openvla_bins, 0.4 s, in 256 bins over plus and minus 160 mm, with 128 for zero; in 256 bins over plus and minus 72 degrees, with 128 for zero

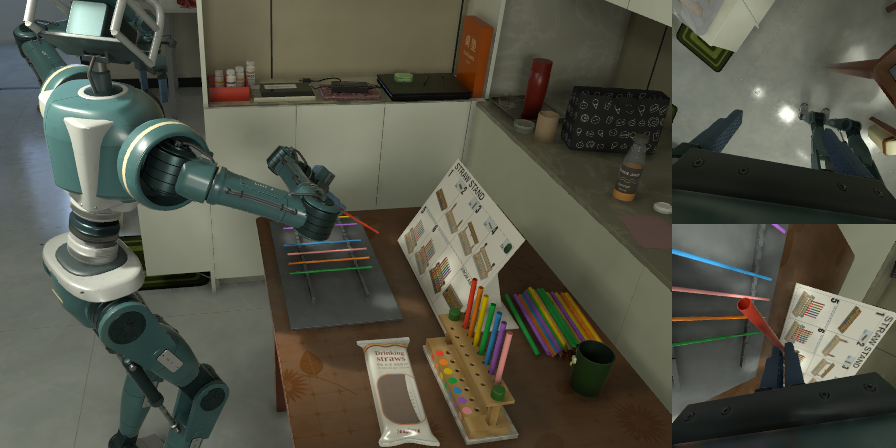R 9 -40 1664, 70 57 44, 55 -82 19, 5. L -547 -395 1891, -4 85 52, 66 41 -63, 110. Base. Camera 1766, 4 -85 -52

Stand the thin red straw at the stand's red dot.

170 153 46 167 162 158 0 128 128 128 128 128 128 255 128 128 128
